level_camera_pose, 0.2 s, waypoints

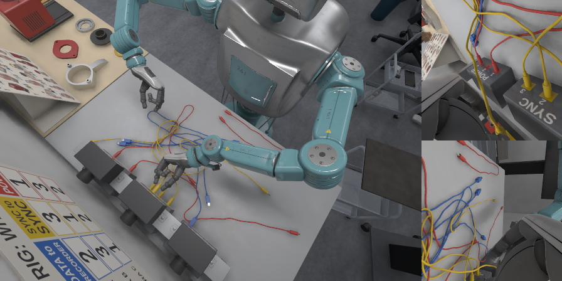R -193 636 380, -22 72 -65, 95 0 -32, 14, tips 15 26 125, 15 67 125, 6 44 74. L -139 671 110, -54 31 -78, 73 -29 -62, 10, tips 16 -29 125, 15 -65 125, 7 -44 69. Base. Camera 809, 4 93 37, 100 -4 0
R452659345478572435595500468014t500500500i500500500m500500500 L465668278446531422573471438010t500500500i500500500m500500500 B500500500

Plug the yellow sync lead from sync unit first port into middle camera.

L466668278446523419573466441009m500500505
